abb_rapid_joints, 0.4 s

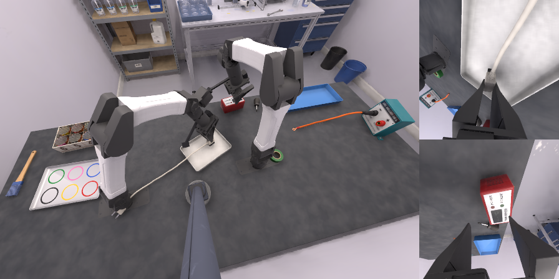R joints 7 13 92 76 113 92, 390 -287 106, 3 -40 -92, 100 10 -1, 75. L joints 58 32 87 42 63 5, 220 -113 40, -23 -49 -84, 78 41 -46, 18. Camera -97 -19 628, 47 -14 -87, -28 -96 0
T_ROB_R: MoveAbsJ [7.0,13.3,92.3,75.6,113.5,91.7], vmax, fine, tool0;
T_ROB_R: g_MoveTo 74.9;
T_ROB_L: MoveAbsJ [58.2,31.6,87.1,41.8,62.6,5.4], vmax, fine, tool0;
T_ROB_L: g_MoveTo 17.6;

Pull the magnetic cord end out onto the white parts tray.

T_ROB_R: MoveAbsJ [9.5,7.2,91.6,83.4,113.5,94.3], vmax, fine, tool0;
T_ROB_L: MoveAbsJ [58.1,31.8,88.1,40.6,62.6,5.3], vmax, fine, tool0;
T_ROB_L: g_MoveTo 33.6;
